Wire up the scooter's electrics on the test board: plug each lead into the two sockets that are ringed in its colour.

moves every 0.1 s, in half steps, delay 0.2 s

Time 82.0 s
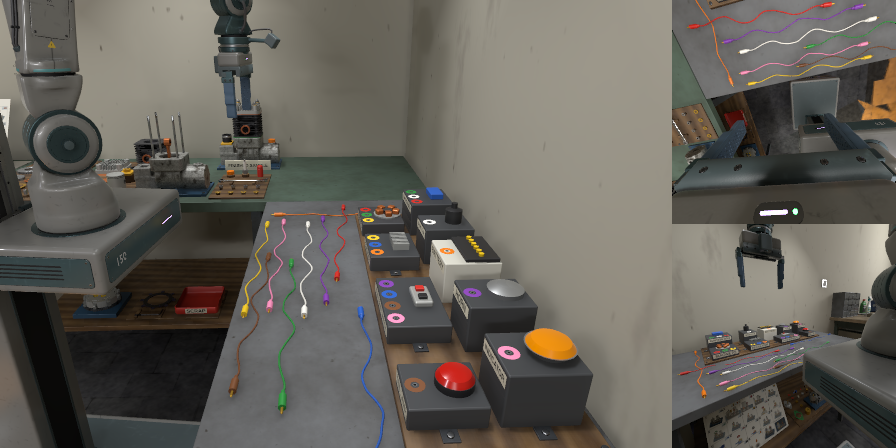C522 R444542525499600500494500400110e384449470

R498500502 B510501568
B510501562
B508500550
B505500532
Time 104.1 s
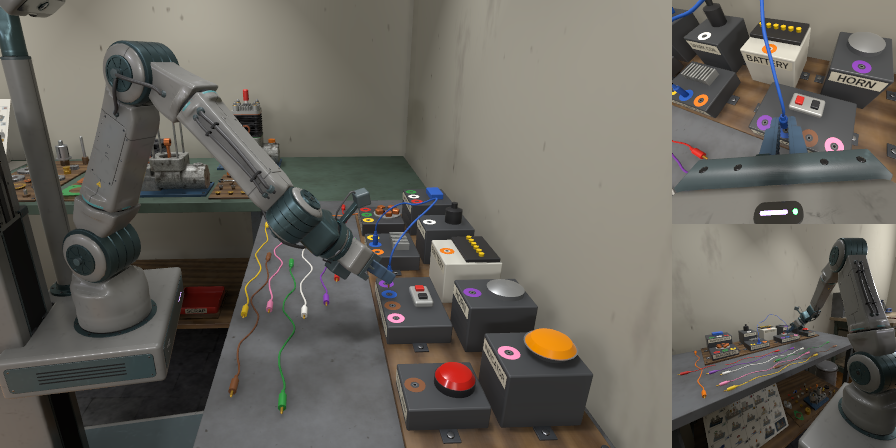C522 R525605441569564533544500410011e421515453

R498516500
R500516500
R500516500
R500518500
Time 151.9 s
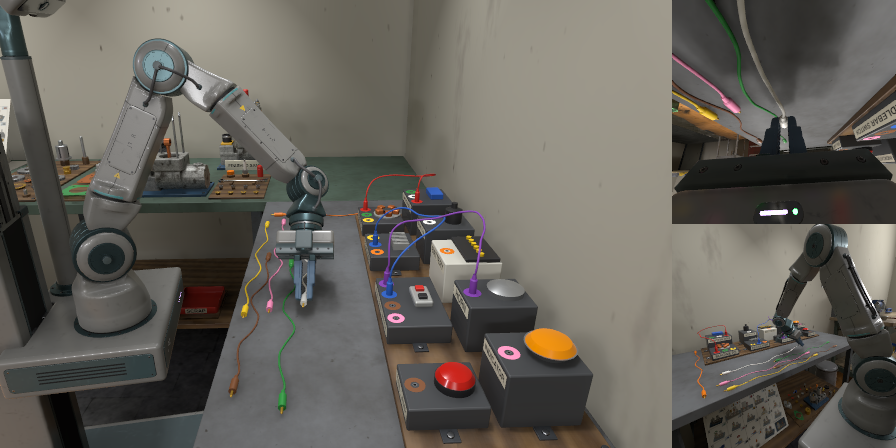C522 R486613444496579439600499492010e417513482

R518450561548542488500
R518452561549544484500
R518454561547544480500
R518454559546542476500
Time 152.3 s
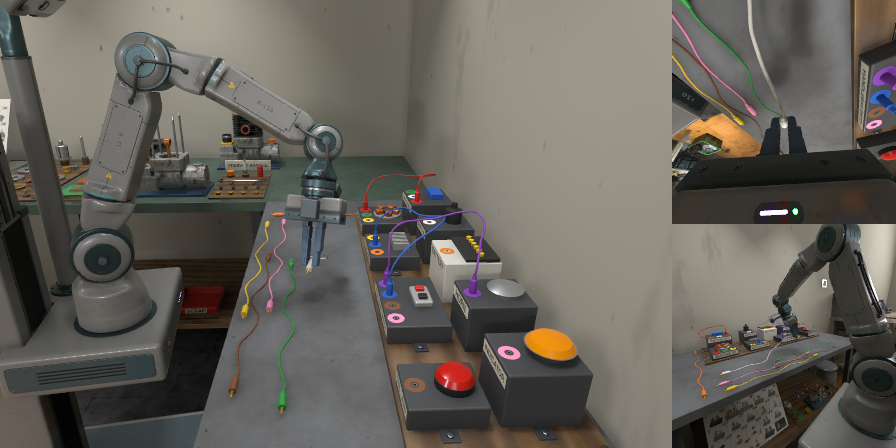C522 R489601455489595471593499463010e414511477

R520454559544542474500
R520452561542542471500
R520452561539542469500
R520452559535542464500
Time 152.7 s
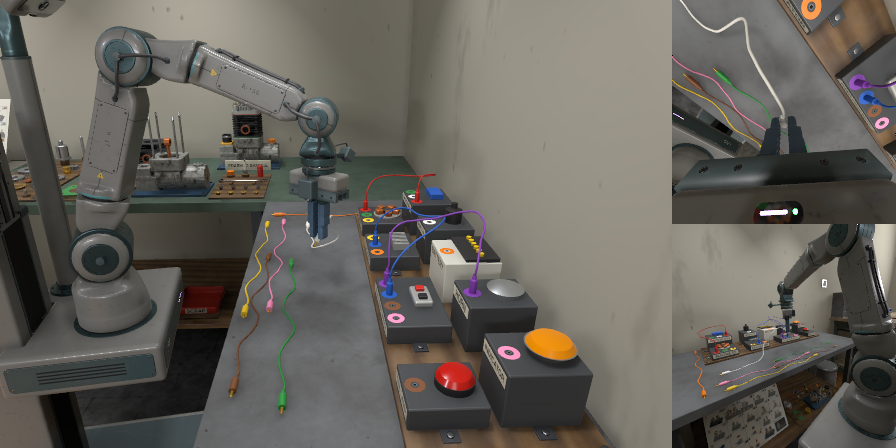C522 R493592468503600502578499437010e407509472

R520452559533542462500
R528452560532542460500
R556456562526540459500
R588464563522538461500
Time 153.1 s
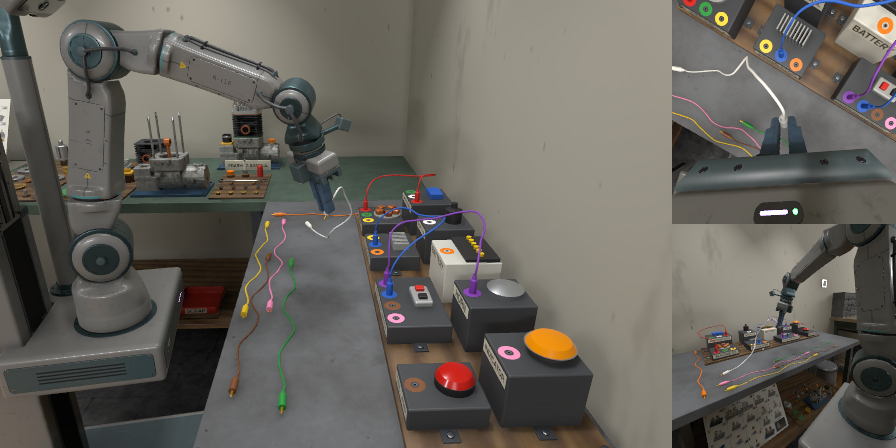C522 R498582480532593520555500416010e394506468

R617476556516530468500
R633486548511522475500
R640494539506516483500
R641500535504512484500
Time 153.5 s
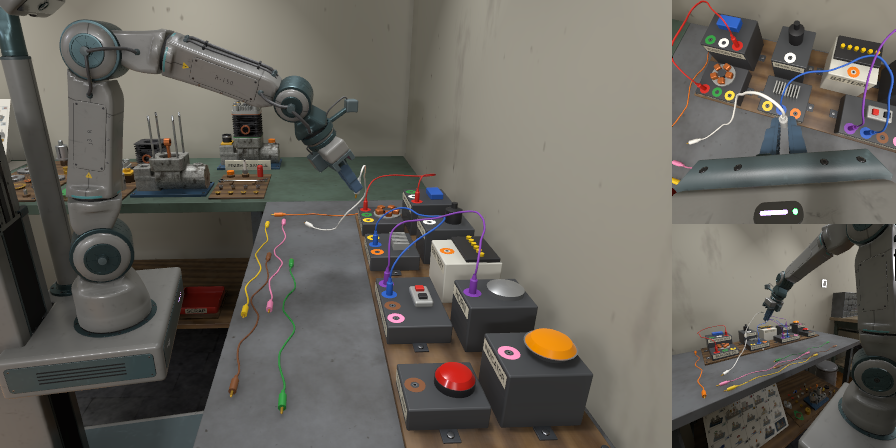C522 R519576491556580521535500406010e401507472

R637504533502510486500
R629512530502510486500
R596542523501508490500e582544537
R559572514501504492500e557534524
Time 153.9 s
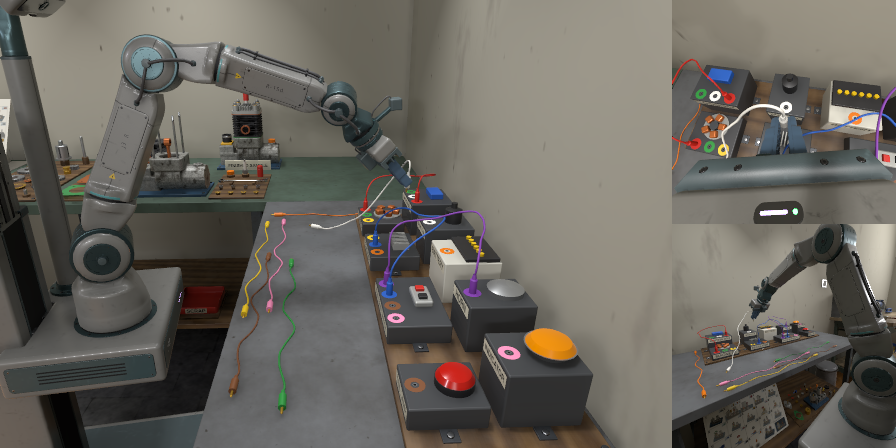C522 R546577499565574518527500404010e422515481

R527574506
R512556500500502498500
R502530498
hold
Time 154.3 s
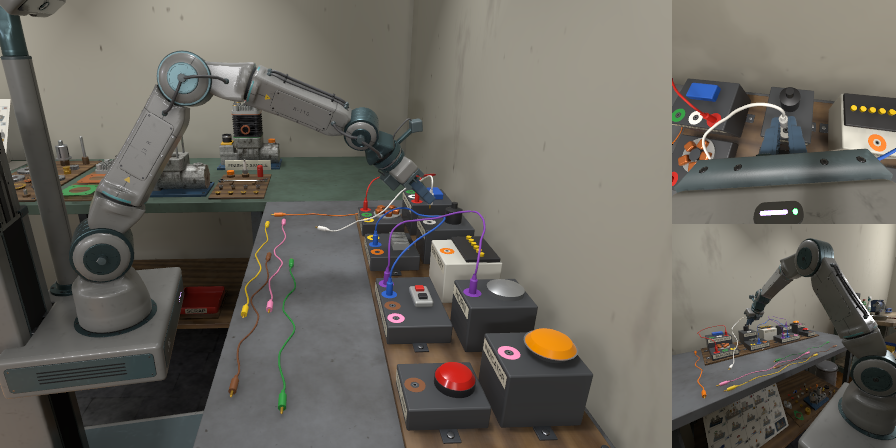C522 R554590500568571517524500403010e430520484

hold
hold
R500508500500500498500
R500516500
R500520500500500498500
